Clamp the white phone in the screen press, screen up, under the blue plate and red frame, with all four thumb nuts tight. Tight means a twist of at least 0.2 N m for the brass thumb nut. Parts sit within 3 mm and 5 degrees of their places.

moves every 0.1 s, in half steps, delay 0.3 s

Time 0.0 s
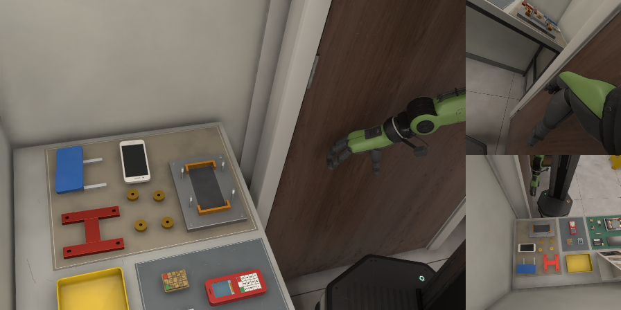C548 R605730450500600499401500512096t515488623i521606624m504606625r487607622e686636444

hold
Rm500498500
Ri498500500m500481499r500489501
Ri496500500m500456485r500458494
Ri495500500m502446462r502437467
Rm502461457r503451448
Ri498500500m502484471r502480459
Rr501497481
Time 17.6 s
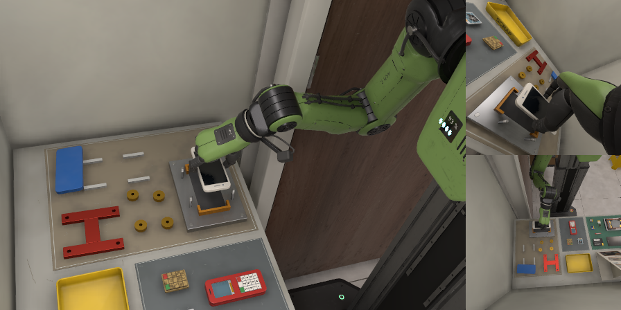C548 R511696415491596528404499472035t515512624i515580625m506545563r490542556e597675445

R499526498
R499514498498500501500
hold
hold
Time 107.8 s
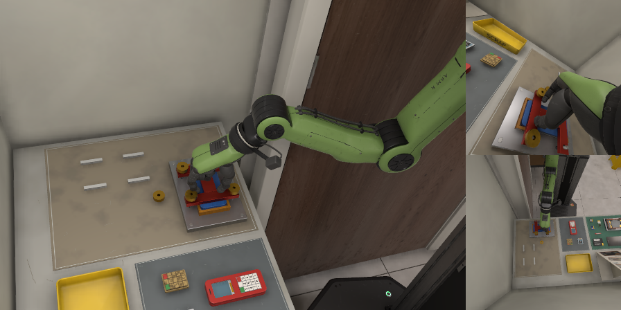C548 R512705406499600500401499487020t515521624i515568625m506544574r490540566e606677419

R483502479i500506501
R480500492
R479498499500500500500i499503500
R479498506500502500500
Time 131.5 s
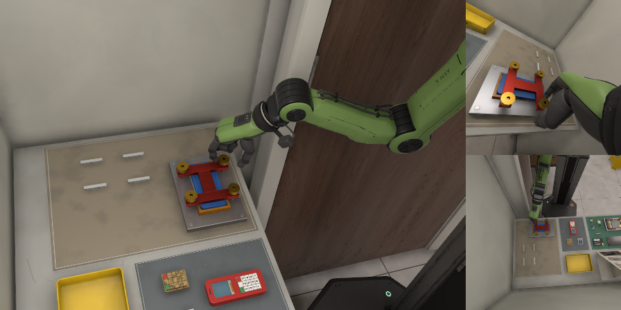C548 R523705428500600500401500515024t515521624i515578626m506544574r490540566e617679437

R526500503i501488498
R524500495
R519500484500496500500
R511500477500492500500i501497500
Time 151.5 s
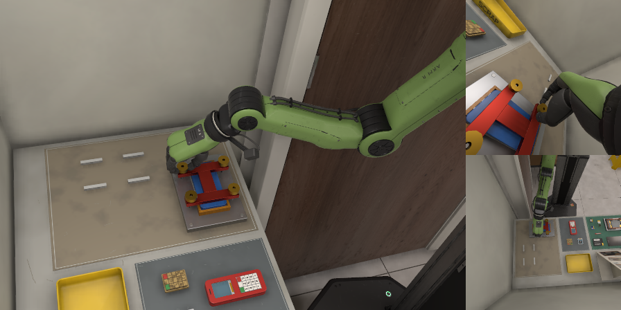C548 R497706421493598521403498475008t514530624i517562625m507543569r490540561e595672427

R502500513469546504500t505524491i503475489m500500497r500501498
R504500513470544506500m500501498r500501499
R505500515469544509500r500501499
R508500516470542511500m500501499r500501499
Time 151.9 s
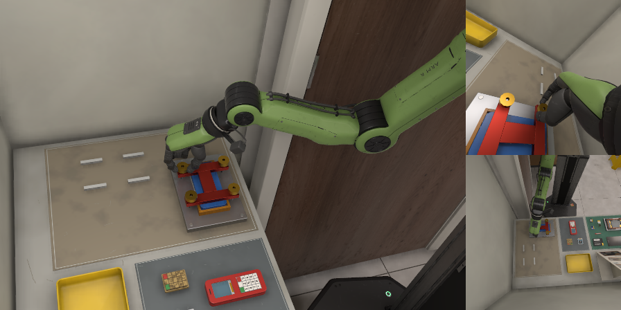C548 R497706421498600499400498508007t514531624i517562625m507543565r490541558e594671429

R509500513481526507500
hold
R507500510500504500500
R507500510500502500500
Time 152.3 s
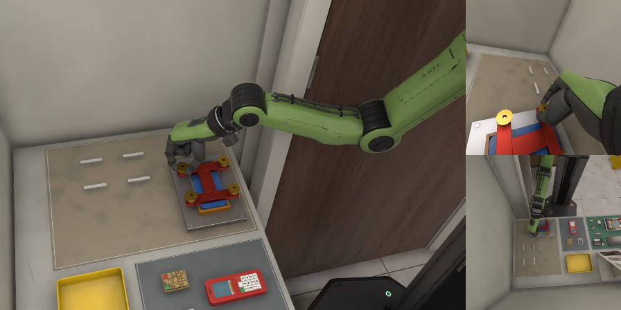C548 R497706421488596476408498540007t515531624i515562625m507545563r490543556e598673431

hold
Rt503518494i502481493
Rt501506498i500493498
R504498509504498498500t500499500i500501500
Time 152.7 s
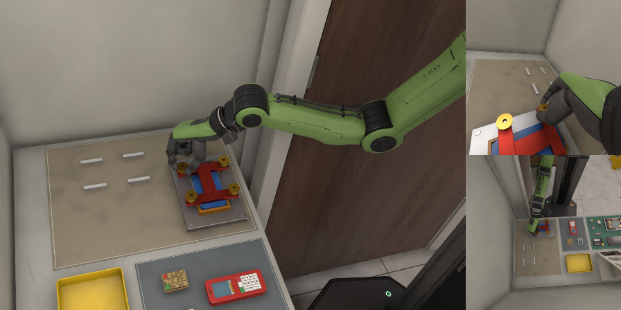C548 R497706421487596475409498542007t515532623i516562625m507545563r490543556e598673431

R504496507519480493500t500498500i500502500
R501494502534458488500t500497500i500502500
R500494496541444488500t499497500i500502500
R498498492543440492500t500494500i500504499m500499505r500498504
R499500489542440499500i499504499m500498507r500497506
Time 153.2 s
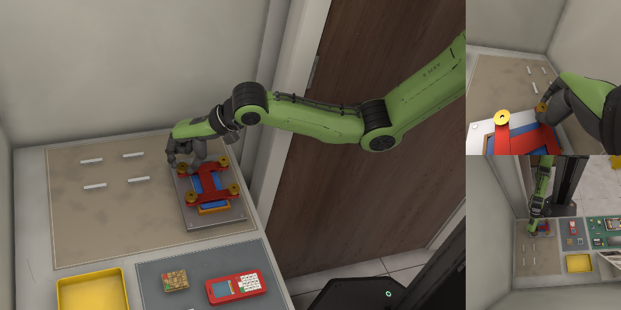C548 R497705422492598483406498533012t515529624i516566626m507545563r490543556e597673431

R500498491542440504500t500497501i499503500m500498507r500498508
R504500491542442508500i499501501m499500506
R505502493538446510500i500499500m499501505r500500504
R504504496526466507500m500500502
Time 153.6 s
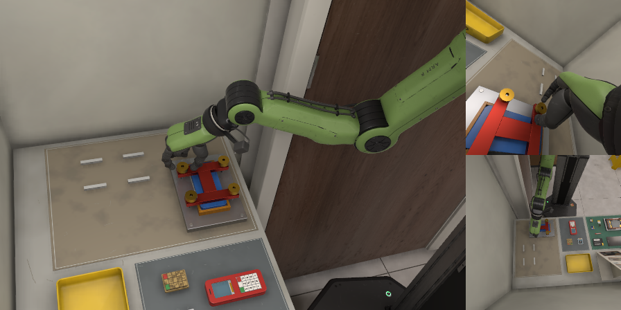C548 R497705422496599512401498490018t515523624i516571625m507543569r490540561e594671428

R502506499t500505500i500495500m500501501
R498504501500500500500t500506499
R498502501497504499500t500506500i500496500
R500500500496504502500t500505500i500495500m500500501
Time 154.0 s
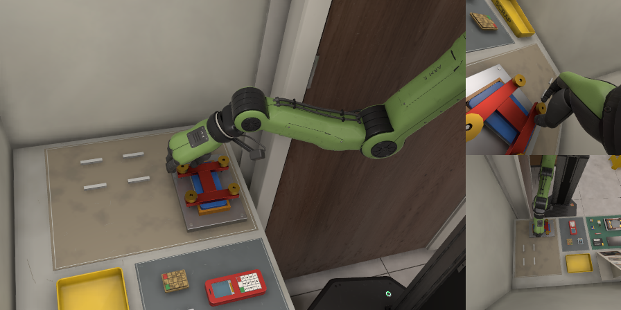C548 R497705421484594531409498459019t515523625i515571625m506543573r490540566e597673426

R500502500496504502500i500495500
R500502500496504502500t501501500i500499500
R500502500496506500500t502511497i501490497m500500499r500501499
R499502503485518496500t503521493i503480493m500500497r500500497
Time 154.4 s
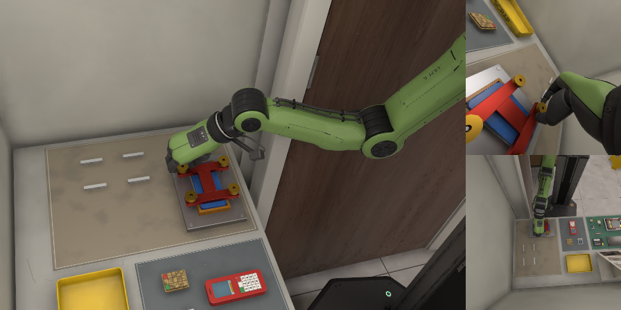C548 R497706421485594530408497461011t514529625i515566626m506543574r490540566e597673426

R497502504474534493500t504528489i504473489
R496500506470542493500i505473489m500500497r500500497
R496500506469544495500t505520493i503480493m500500497r500500497
R499500507468544498500t507522492i504478492m500500497r500500497
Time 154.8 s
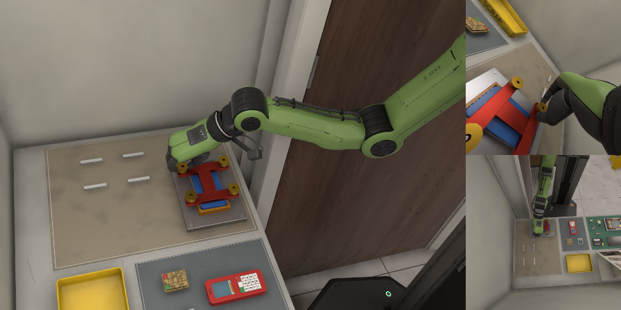C548 R497706421489597523405496471008t513531624i515564625m506544572r490540564e597673427

R502500508469544500500t508525491i504476491m500500497r500500497
R502500508468544503500t510528489i505474489m500500497r500501497
R502502508467544505500m500500497
R504502509468542507500t510528489m500500497r500501498
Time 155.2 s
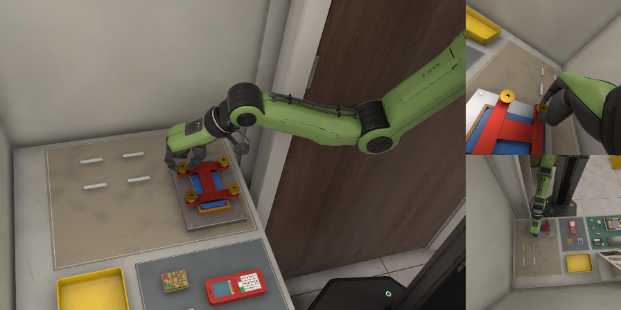C548 R497706421496600503400496502007t510531624i516563625m506544569r490540560e595672428

R506502508470538511500m500500497
R505502506479524508500
R504502503492510502500t511527490m500501498r500501499
R502502504
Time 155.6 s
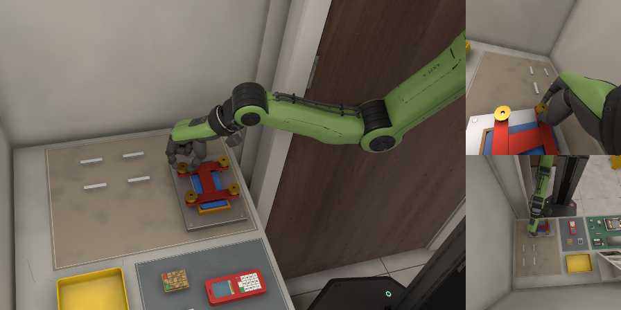C548 R497706422489598482406496533007t510532624i515564625m506544565r490541557e597673431

hold
Rt510520493i503479492r500501500
R502502504499502498500t503507498i500493498r499500500
R501500502500500496500t500499500i500501500r500499500
R497498499520478490500t500498500i500502500r500499500
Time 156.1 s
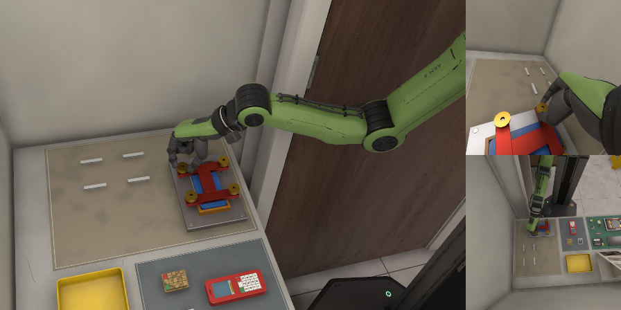C548 R497706422486596476409496541007t510532623i516564625m506545563r490542556e599674432

R496494496540450487500t500497500i500502500
R496494493548434489500t500496500i500503500
R497496490549430496500t502493501i499505500m500499505r500499504
R502500490549430500500t504495501i500502500m500498507r500499505
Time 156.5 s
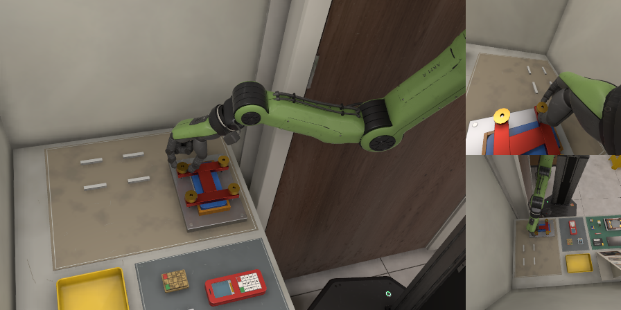C548 R497705422495599488403498525011t510529623i516567626m506545562r490542556e596672430

R504500491548432507500i500501500m500499509r500499506
R506502490549434514500t503499500r500499506
R507502492547438519500i500499500m500500502
R504504496531462514500m500500502r500500503
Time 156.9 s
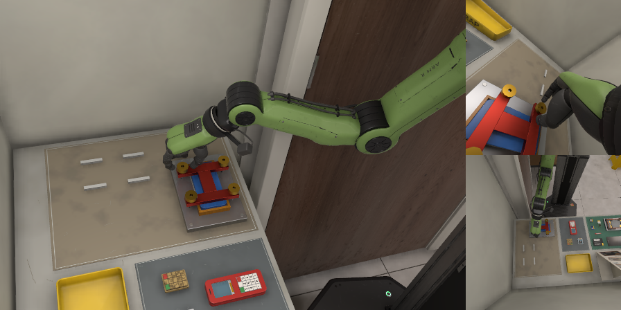C548 R497705422492597521403498475018t513524624i515571626m507543570r490541561e595672427

R501506497t501504500i500495500
Ri500494500
R500502500497502499500t501504500i500494500
R500500500496504500500t500504500i500494500
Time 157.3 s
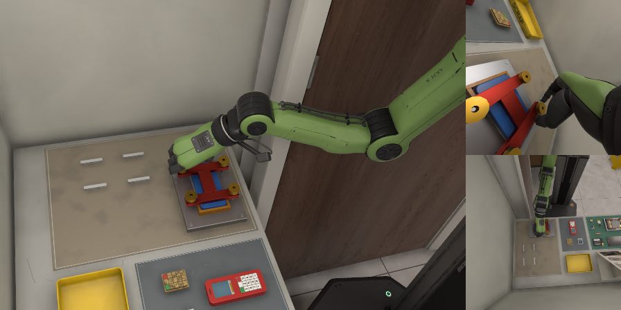C548 R498705421475589538415498447017t515524624i515569626m507543573r490540566e600674426

R500502500496504502500i500498499
R500502500496504502500t500499500i500497499
R501502502496506500500t502510497i502487496m500501499r500500499
R497500504486518494500t503520493i504477492m500500497r500500497
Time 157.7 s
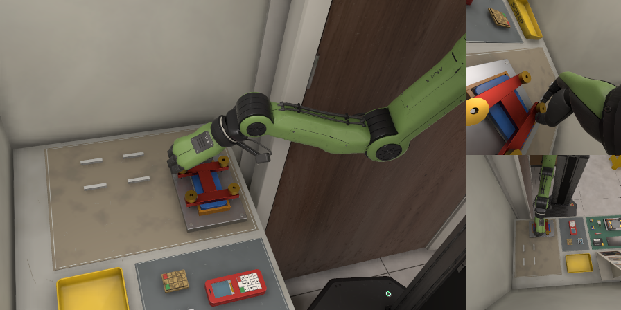C548 R497706421476590537414497449011t515528624i515565626m507543574r490540566e600674426

R497500504474532488500t504527490i505471488m500500497
R496498504467540487500m500500497r500500497
R498498505468542489500m500500497r500500497
R499498507467544492500t507527490m500500497
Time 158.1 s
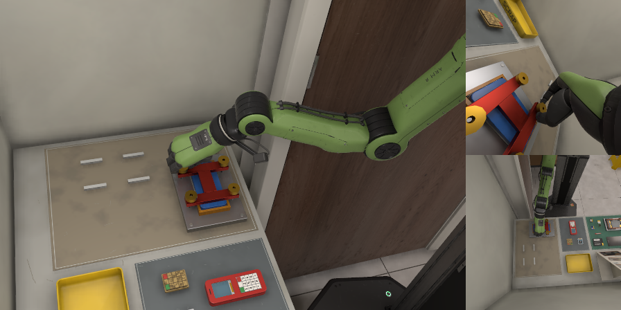C548 R497706421481593532410496457009t514529624i517563625m507543572r490540564e599674426

R500500509469544495500t509527490m500500497r500500497
R501500511468544498500
R502500513469546500500m500500497r500501497
R503500514468546503500
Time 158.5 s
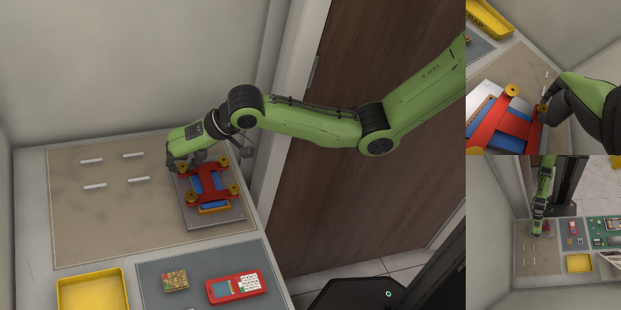C548 R497706421494599512401496488007t512530624i516562625m507544568r490540561e595672427

R504502516471542505500
R504502513482526504500m500501498r500501499
R504500513
R506500517500504500500t498517493r500501499
